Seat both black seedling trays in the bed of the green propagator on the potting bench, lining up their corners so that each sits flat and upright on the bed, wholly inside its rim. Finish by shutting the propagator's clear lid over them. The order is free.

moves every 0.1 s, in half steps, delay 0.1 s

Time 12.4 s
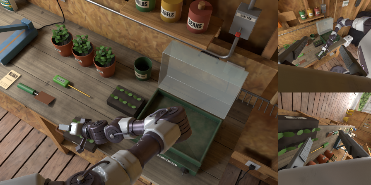C558 R420781376431562536429432482081e524705344 L382656335582538542534525409104e281670286

R515492457505526529500e520544453
R517506456506526531500
R516506459506526531500
R518508458505528529500
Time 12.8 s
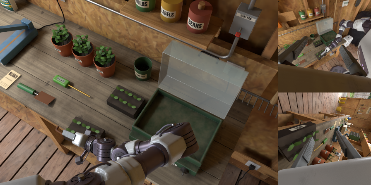C558 R422780368427547549441419491068e529712335 L382656334582538542534525410104e281670285

R520506457505528529500
R519508455506528531500
R519508455506528531500
R515516462505528529500
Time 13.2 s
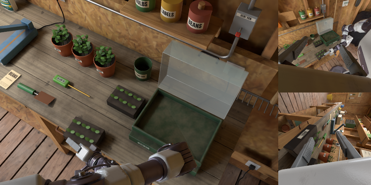C558 R426781359430531564459409499068e528725323 L382656335582538542534525409104e281670286

R511526474505528529500
R501544490505528529500
R494560506505526529500e429580434
R489566513506524527500e424576425
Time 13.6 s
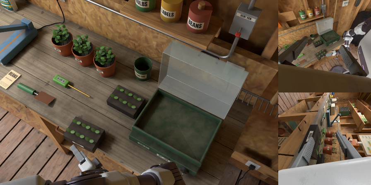C558 R427788356438515577478402502068e520740311 L382656335582538542534525410104e281670286

R490566515504524523500e422568420
R492558514502522520500e423556426
R493552513501518518500e424544437
R496544509501514513500e431534449
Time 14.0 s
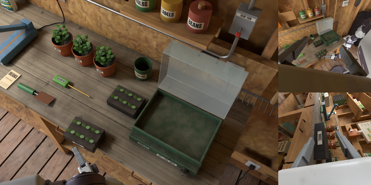C558 R425801359449504586495400501068e504754295 L382656335582538542534525410104e281670286

R498536508501510511500e439524463
R500520504499506507500
R500508500499504503500
R502500499
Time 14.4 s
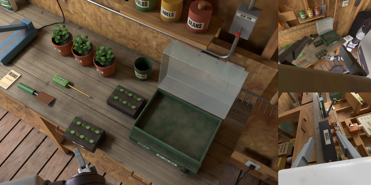C558 R424807360454500589502400501068e492759287 L382656335582538542534525410104e281670286

hold
hold
hold
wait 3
R514498517
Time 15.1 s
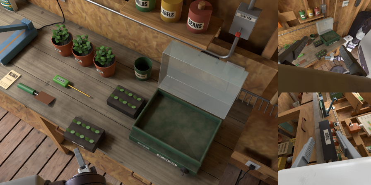C558 R424807360455500589501400501068e492759287 L382656335582538542534525410104e281670286

R525496532
R528496539501502497500
R524498535
R520498528
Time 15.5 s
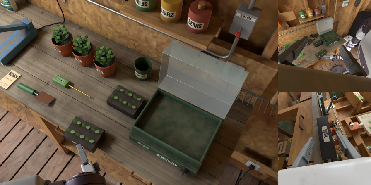C558 R428807366455500589501400500068e494758290 L382656335582538542534525410104e281670286

R515496519
R510496510
hold
R502500499
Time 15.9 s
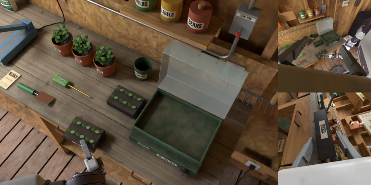C558 R431806370456500590500400500068e496757292 L382656335582538542534525410104e281670286

hold
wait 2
R502498499500500500463
hold
hold
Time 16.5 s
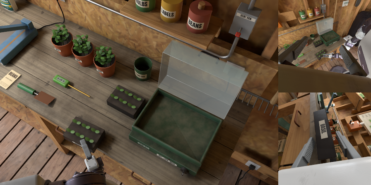C558 R431806371456500590500400500064e496757292 L382656335582538542534525410104e281670286

hold
hold
hold
hold
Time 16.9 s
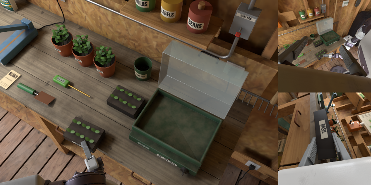C558 R431806371456500590500400500045e496757292 L382656335582538542534525410104e281670286

hold
hold
R501488497
R501476497
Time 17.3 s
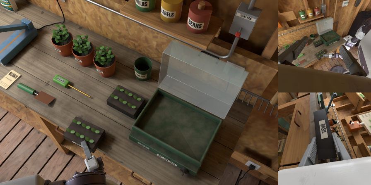C558 R431806371456500590500400501044e496757292 L382656335582538542534525410104e281670286

R502460499503500501500
R502450499e530486518
R502446499
R502450499
